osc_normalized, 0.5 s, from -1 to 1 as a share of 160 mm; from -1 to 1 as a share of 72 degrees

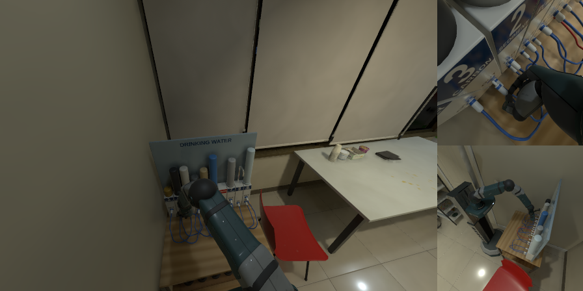R 611 300 877, 15 68 -72, 15 -73 -66, 0, tips 18 39 107, 19 55 109, 6 44 67. Camera 27 157 1775, 83 -16 -54, -19 -98 0

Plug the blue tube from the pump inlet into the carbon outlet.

[0.045, 0.001, -0.013, 0.012, -0.016, -0.009, 1.00, 0.000, 0.000, 0.000, 0.000, 0.000, 0.000, 0.000, 0.000, 0.000]
